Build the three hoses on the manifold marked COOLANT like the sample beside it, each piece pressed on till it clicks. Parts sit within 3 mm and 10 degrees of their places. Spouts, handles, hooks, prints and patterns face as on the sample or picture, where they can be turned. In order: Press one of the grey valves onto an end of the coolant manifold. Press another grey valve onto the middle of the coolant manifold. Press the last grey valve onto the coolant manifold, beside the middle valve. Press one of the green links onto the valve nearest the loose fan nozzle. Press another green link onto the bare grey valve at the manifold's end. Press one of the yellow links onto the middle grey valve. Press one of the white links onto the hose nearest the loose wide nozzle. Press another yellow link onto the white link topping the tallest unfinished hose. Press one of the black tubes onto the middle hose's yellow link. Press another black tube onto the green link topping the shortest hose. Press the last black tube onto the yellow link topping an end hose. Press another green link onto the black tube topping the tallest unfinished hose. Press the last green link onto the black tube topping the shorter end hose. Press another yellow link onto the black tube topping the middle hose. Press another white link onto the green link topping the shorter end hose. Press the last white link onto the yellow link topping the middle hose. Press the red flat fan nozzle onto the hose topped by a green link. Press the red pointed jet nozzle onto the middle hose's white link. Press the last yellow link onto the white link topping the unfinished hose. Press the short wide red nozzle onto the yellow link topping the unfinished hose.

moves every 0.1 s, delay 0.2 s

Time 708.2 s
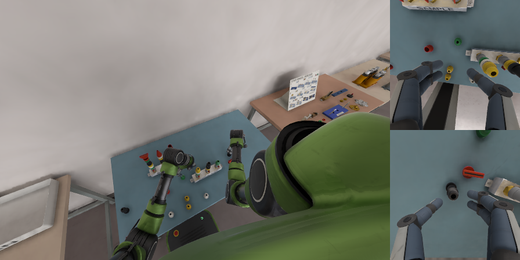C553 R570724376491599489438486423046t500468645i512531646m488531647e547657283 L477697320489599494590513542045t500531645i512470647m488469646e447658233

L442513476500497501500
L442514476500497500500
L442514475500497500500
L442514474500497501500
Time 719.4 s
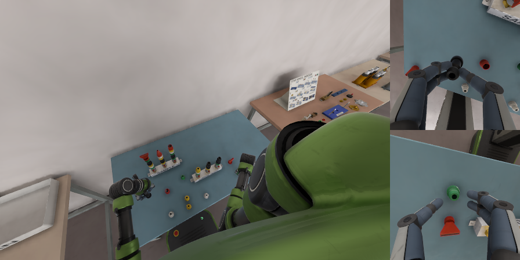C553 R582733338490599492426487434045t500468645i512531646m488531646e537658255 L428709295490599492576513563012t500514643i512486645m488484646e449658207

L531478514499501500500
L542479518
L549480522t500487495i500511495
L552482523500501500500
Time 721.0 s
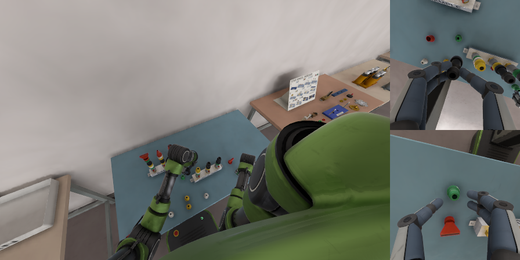C553 R582733337490599492426487434045t500468645i512531646m488531646e537658255 L494686325488599490579516559013t500515644i512486645m488484645e454655245

L525501510t500482492i500515494m500517493
L514505505
L506504502
hold
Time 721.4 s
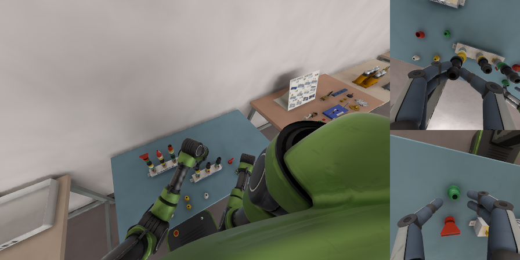C553 R582733337490599492426487434045t500468645i512531646m488531646e537658254 L504685329487599490579516559013t500515644i512486645m488484645e459652251

hold
hold
L499502499501500498500t500473485i500523489m500525488
L499506500502500497500t500467479i500528485m500530484
L499510499t500466479i500529485m500531484
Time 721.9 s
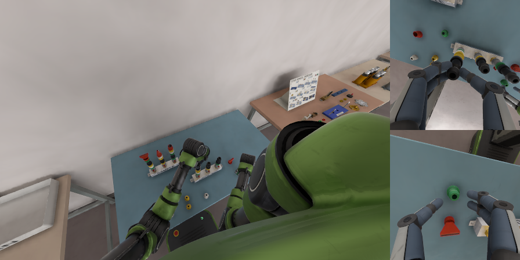C553 R582733337490599492426487434045t500468645i512531646m488531646e537658254 L505686330488599491580515559012t500515644i512486645m488484645e460652251

L499513499501500498500
L499515498
L499517497
L500519497
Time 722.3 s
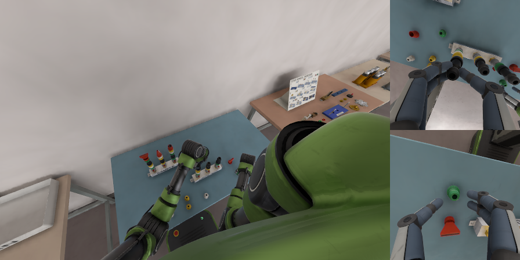C553 R582733337490599492426487434045t500468645i512531646m488531646e537658254 L505690330490599492580512559011t500514643i512487645m488484645e458653249

L500521497
L499521496t500466478i500530483m500532482
L498520496t500467477i500529484m500531484
L498514496t500467478
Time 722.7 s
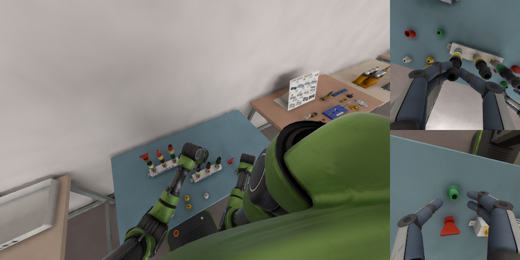C553 R582733338490599492426487434045t500468645i512531646m488531646e537658255 L505694331491599493580511559009t500512641i512487645m488484645e458653249

L498508497t500468479
L499501497
L499495497
L499494497
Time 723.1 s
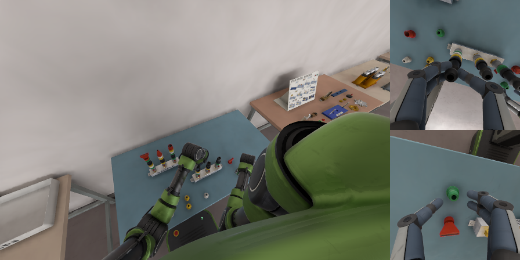C553 R582733338490599492426487434045t500468645i512531646m488531646e537658255 L505694331491599493580512559009t500511640i512486645m488483645e458653249

L499494497
Lt500471483i500528486m500530486
Lt500468479i500530484m500533484
Lm500532483
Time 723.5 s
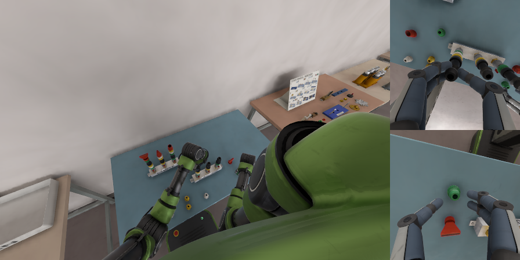C553 R582732337490599491426487434045t500468645i512531646m488531646e537658254 L504693329491599492580513559009t500511641i512486645m488483646e458654247

Lt500474485i500523489m500525489
L500497500t500491496i500508497m500509497
Lt500501500i500499500m500499500
L499489499500501500500t500502500i500498500m500498500
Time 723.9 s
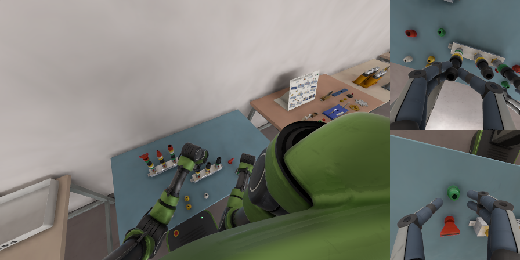C553 R582732337490599491426487434045t500468645i512531646m488531646e537658254 L505693329491599492580512559010t500512642i512486646m488483646e458654248

L497479500500502500500t500503500i500497500m500497500
L485475508500504500500t500503499i500497499m500497499
L471480515500506501500t500514502i500486500m500489499
L456498513500507501500t500514503m500490500
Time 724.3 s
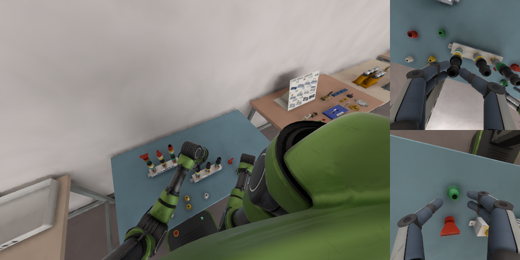C553 R582733337490599492426487434045t500468645i512531646m488531646e537658255 L503687331491599493581512557018t500516642i512483646m488479646e458653250

L449515505500507501500t500512503
L450532494500507500500
L456543486500506500500t500503501
L467551484500506500500
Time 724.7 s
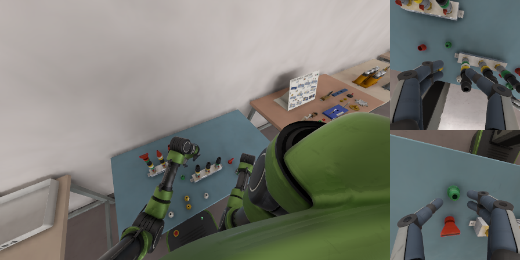C553 R582733337490599491426487434045t500468645i512531646m488531646e537658254 L487691334490599493586512550043t500530645i512470646m488470646e453654248

L477557486500505501500
L487562491t500501500
L493563495500502501500
L497558497
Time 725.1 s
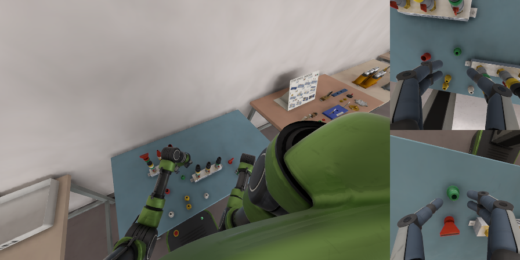C553 R582732337490599492426487434045t500468645i512531646m488531646e537658255 L478710330489599493589513545045t500531646i512469646m488470646e449656242

L499550498501501500500
L500537498
L500526498
L500514499
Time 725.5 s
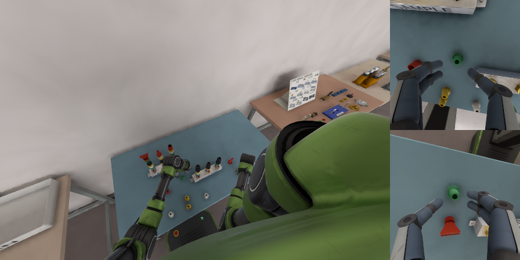C553 R582733337490599492426487434045t500468645i512531646m488531646e537658254 L477730329488599494589513544045t500532645i512469646m488470646e449656242

L500506499
hold
hold
L500509499t500496500i500504500m500504500
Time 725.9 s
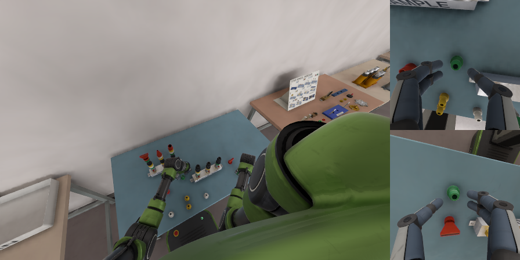C553 R582733337490599492426487434045t500468645i512531646m488531646e537658255 L477732329488599494589513544045t500532645i512469646m488470646e449656243

L500518500t500488500i500511500m500512500
L500522500t500488500i500512500
L500519500t500489500i500512500m500511500
L500512499t500495498i500504499m500504499
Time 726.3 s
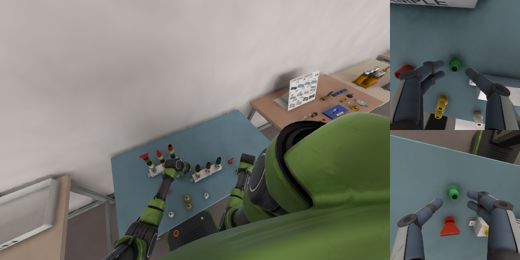C553 R582733337490599492426487434045t500468645i512531646m488531646e537658255 L478738330488599494589513544025t500522646i512479646m488479647e450656244

Lt500481492i500514495m500515495
Lt500471484i500522490m500523489
L499498498t500472485i500523490m500525489
L499489498t500475487i500521491m500523490
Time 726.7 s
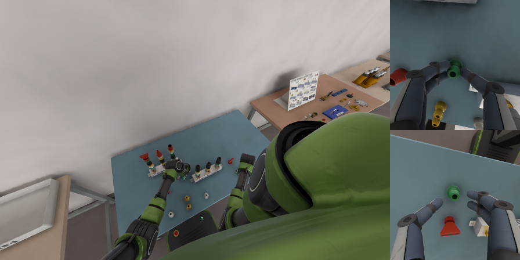C553 R582733337490599492426487434045t500468645i512531646m488531646e537658254 L478740330488599494589513544014t500515643i512484645m488483646e450655245

L499477499t500479490i500518493m500521492
L500463499m500520492
L500455499
L500465499
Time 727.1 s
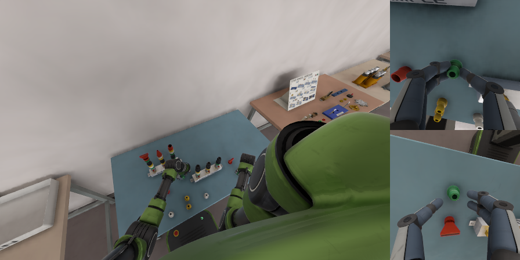C553 R582733337490599492426487434045t500468645i512531646m488531646e537658254 L478734329489599494589513544014t500515643i512484645m488483646e449656243

L500481499t500477488i500520491m500522490
Lt500477489
Lt500480491i500517493m500519492
hold
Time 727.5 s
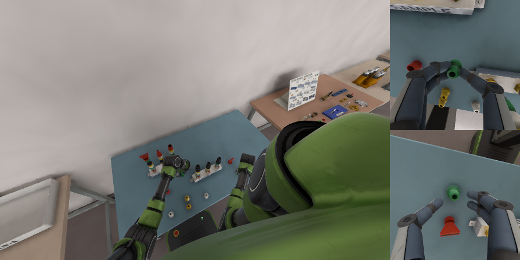C553 R582733337490599492426487434045t500468645i512531646m488531646e537658255 L478725330489599494589513544014t500515643i512484645m488483646e449656242

L499497499t500481491
L500488498
L500475498500501500500
L500459499
L500447499500502500500
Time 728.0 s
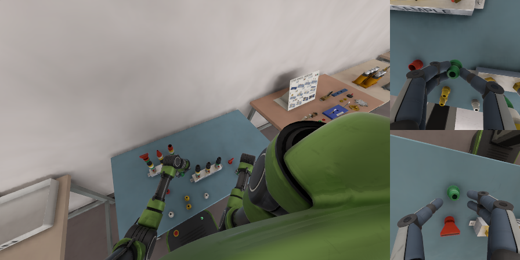C553 R582733337490599492426487434045t500468645i512531646m488531646e537658254 L478722329489599494589513543014t500515643i512484645m488483646e449656241

L503439499
L508436499t500478489i500520491m500522490
L517436499t500475487i500522490m500524489
L526439499t500472485i500525488m500527487
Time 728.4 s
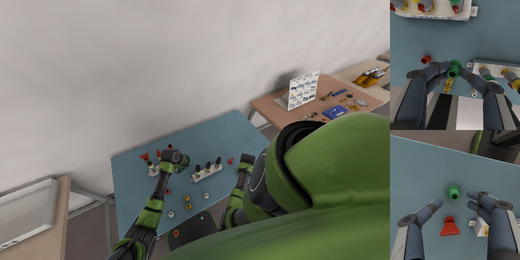C553 R582733337490599492426487434045t500468645i512531646m488531646e537658255 L479702330489599495590513542014t500515643i512484645m488483646e449656242

L537445499499500501500
L545453498499499500500i500524488
L548467498499499500500t500477489i500520491m500522490
L545481497499498500500t500482493i500516494m500518493
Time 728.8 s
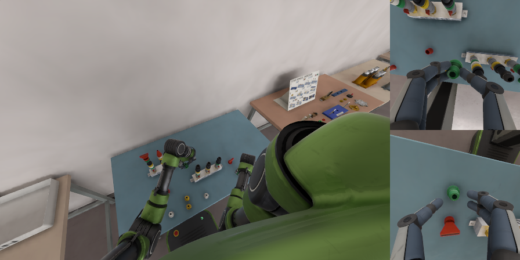C553 R582733337490599492426487434045t500468645i512531646m488531646e537658255 L490682330488599494590513542013t500515643i512485645m488484646e454654249

L535496496
L523504497
L511507497
Lt500483493i500514494m500516493
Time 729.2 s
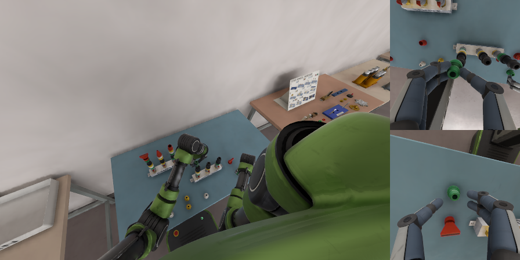C553 R582733337490599492426487434045t500468645i512531646m488531646e537658254 L503679329488599493589514543014t500515644i512485645m488484646e459652252

Lt500484493
Lt500485494i500513494m500515494
hold
Lt500482492i500515493m500518492
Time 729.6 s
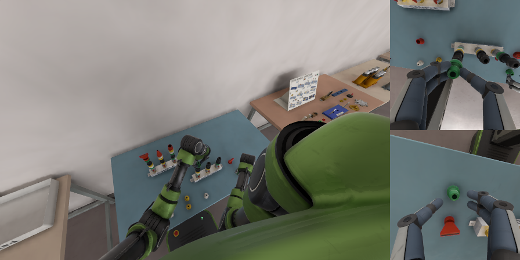C553 R582733337490599492426487434045t500468645i512531646m488531646e537658254 L505680329488599493589514543014t500516644i512485645m488484646e460652252

L499503499501500498500t500476488i500520491m500522490
L499507500501500497500t500475487i500521490m500523489
L498511500t500474487i500522490m500524489
L499513499
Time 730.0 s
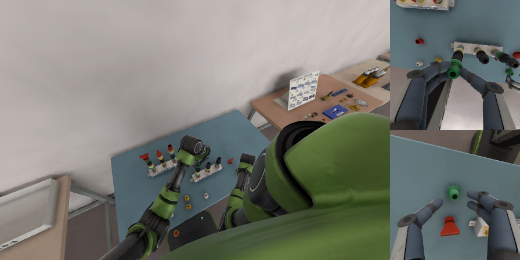C553 R582733337490599492426487434045t500468645i512531646m488531646e537658254 L505681329490599494589512544014t500515644i512485645m488484646e459652251

L500515499
L500516500
L501517500
L501516500
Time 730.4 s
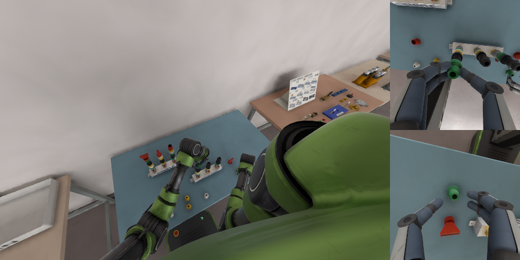C553 R582733337490599492426487434045t500468645i512531646m488531646e537658254 L505686329490599493589511543014t500515644i512485645m488484646e458653250

L500517499t500469482i500524489m500526488
L499517498t500466479i500527487m500529486
L499513498t500464475i500530485m500532484
L499509498
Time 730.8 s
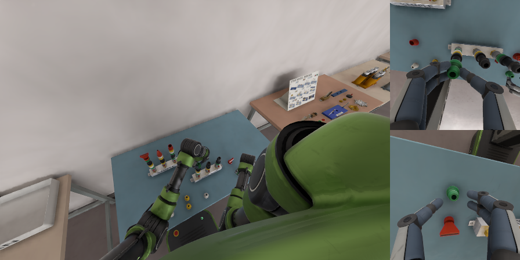C553 R582733338490599492426487434045t500468645i512531646m488531646e537658256 L505687331490599495589511544013t500514643i512484645m488483645e459652252

L499503498
L499498498
L499497498
hold
